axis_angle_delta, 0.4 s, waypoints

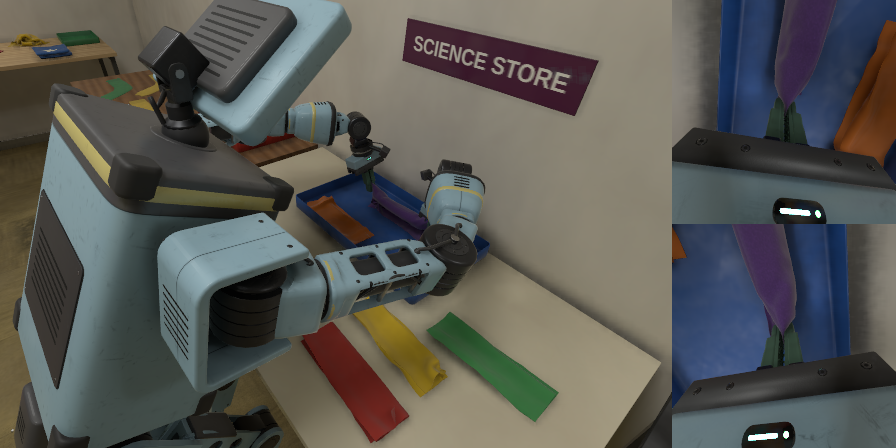R 689 -138 65, 18 21 -96, 98 -6 17, 4. L 705 119 65, 15 -23 -96, -98 7 -17, 3. Base. Camera -72 -565 714, 53 58 -62, 75 -66 2

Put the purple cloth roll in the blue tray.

right position: 1.9 -0.2 -0.8; rotation: -0.54 -0.84 0.00 1.5; gripper: 0.0
left position: 2.0 -0.2 -0.8; rotation: 0.47 -0.88 0.04 1.8; gripper: 0.0
base: 0.0 0.0 0.0
